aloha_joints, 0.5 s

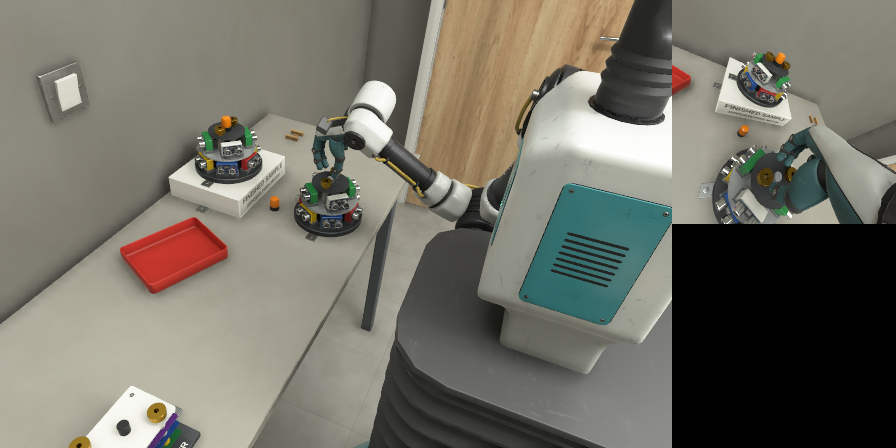R joints 8 22 121 2 -96 36, 436 -360 145, 0 0 -100, 85 -52 0, 30, tips 15 24 124, 24 69 126, 7 70 125, -10 40 66, -21 39 59. Torso joints 378. Base. Camera 107 518 737, 25 -74 -63, -92 -38 7
[0.136, 0.388, 2.110, 0.027, -1.679, 0.621, 0.32, 0.015, 0.024, 0.124, 0.024, 0.069, 0.126, 0.007, 0.070, 0.125, -0.010, 0.040, 0.066, -0.021, 0.039, 0.059, 0.378, 0.000, 0.000, 0.000]

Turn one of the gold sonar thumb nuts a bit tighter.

[-0.104, 1.007, 2.104, 0.773, -1.133, 0.401, 0.32, 0.015, 0.024, 0.124, 0.024, 0.070, 0.126, 0.007, 0.070, 0.125, -0.010, 0.040, 0.065, -0.021, 0.039, 0.060, 0.378, 0.000, 0.000, 0.000]
